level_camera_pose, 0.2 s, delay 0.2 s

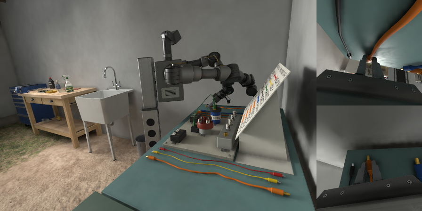R 801 421 1164, 67 71 -23, -32 0 -95, 16. L 410 421 1404, -61 71 35, -50 0 -87, 16. Base. Camera 1237, -2 26 97, 100 9 0
R700605541567571477468500405016 L603605601439571535450500413016 B500500500

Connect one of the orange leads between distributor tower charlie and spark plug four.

R700604541566572477466500406000 L603603601440572535450500414000
